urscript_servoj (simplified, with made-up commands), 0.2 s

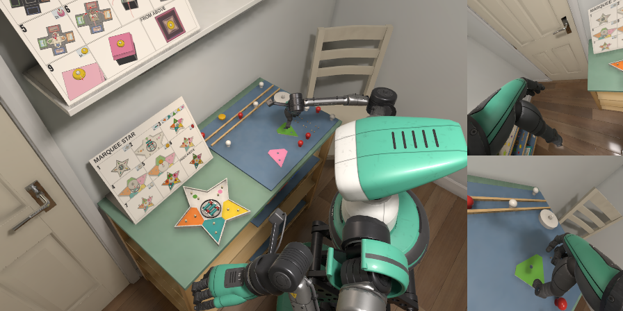R joints 126 112 -117 130 46 -101 101, 340 -510 61, 0 3 -100, 10 -99 -3, 43, tips 15 7 120, 15 87 121, 6 43 74, -10 41 66, -21 39 60. L joints 138 78 -67 108 92 -115 37, 382 371 427, 0 0 -100, -99 -16 0, 96, tips 15 12 123, 21 -106 124, 4 -106 125, -13 -107 122, -28 -104 102. Torso joints 184. Base. Camera 316 587 1158, 15 -61 -78, -97 -24 0
right: servoj([2.1976, 1.9462, -2.0426, 2.2760, 0.8043, -1.7541, 1.7597])
right: rq_move(141)
right: set_thumb([0.015, 0.007, 0.120])
right: set_index([0.015, 0.087, 0.121])
right: set_middle([0.006, 0.043, 0.074])
right: set_ring([-0.010, 0.041, 0.066])
right: set_little([-0.021, 0.039, 0.060])
left: servoj([2.4115, 1.3601, -1.1684, 1.8797, 1.6088, -2.0017, 0.6425])
left: rq_move(0)
left: set_thumb([0.015, 0.012, 0.123])
left: set_index([0.021, -0.106, 0.124])
left: set_middle([0.004, -0.106, 0.125])
left: set_ring([-0.013, -0.107, 0.122])
left: set_little([-0.028, -0.104, 0.102])
set_torso([0.184])
set_base([0.000, 0.000, 0.0000])

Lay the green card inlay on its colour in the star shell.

right: servoj([2.1811, 1.9404, -2.0645, 2.2710, 0.7876, -1.7363, 1.7919])
right: rq_move(140)
right: set_little([-0.021, 0.039, 0.059])
set_base([0.000, 0.000, 0.0005])
